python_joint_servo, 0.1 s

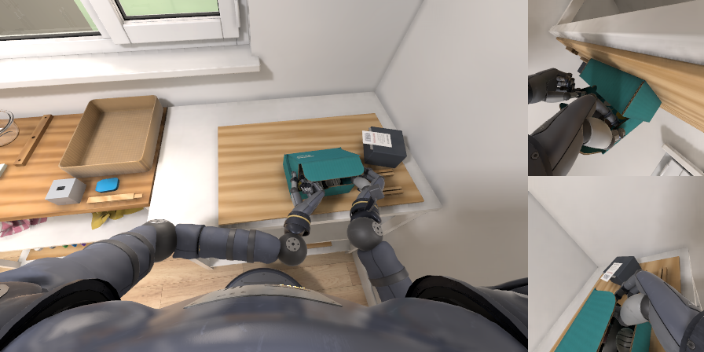R joints -26 20 -11 128 -48 -48 143, 452 -274 120, 90 27 -33, 28 -96 -3, 0, tips 15 40 124, 16 57 125, 7 45 62, -10 43 56, -22 42 51. L joints 30 7 -95 99 -54 -76 -23, 434 -104 114, 96 25 13, -28 89 35, 0, tips 18 -39 124, 18 -52 125, 6 -45 62, -10 -43 56, -22 -42 51. Torso joints 783. Base. Camera 118 -1 638, 51 0 -86, -1 -100 0
right.servo_j([-0.455, 0.346, -0.194, 2.226, -0.835, -0.844, 2.504])
right.gripper.move(0.000)
right.move_thumb(0.015, 0.040, 0.124)
right.move_index(0.016, 0.057, 0.125)
right.move_middle(0.007, 0.045, 0.062)
right.move_ring(-0.010, 0.043, 0.056)
right.move_little(-0.022, 0.042, 0.051)
left.servo_j([0.532, 0.119, -1.654, 1.735, -0.939, -1.319, -0.398])
left.gripper.move(0.000)
left.move_thumb(0.018, -0.039, 0.124)
left.move_index(0.018, -0.052, 0.125)
left.move_middle(0.006, -0.045, 0.062)
left.move_ring(-0.010, -0.043, 0.056)
left.move_little(-0.022, -0.042, 0.051)
torso.move(0.783)
base.move(0.000, 0.000, 0.000)

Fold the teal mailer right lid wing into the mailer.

right.servo_j([-0.455, 0.347, -0.194, 2.227, -0.832, -0.845, 2.503])
right.gripper.move(0.001)
right.move_thumb(0.015, 0.035, 0.124)
right.move_index(0.016, 0.059, 0.124)
right.move_ring(-0.011, 0.043, 0.056)
right.move_little(-0.021, 0.042, 0.051)
left.servo_j([0.531, 0.116, -1.654, 1.730, -0.931, -1.320, -0.406])
left.move_thumb(0.017, -0.061, 0.115)
left.move_index(0.020, -0.032, 0.116)
left.move_middle(0.007, -0.044, 0.063)
left.move_ring(-0.011, -0.043, 0.056)
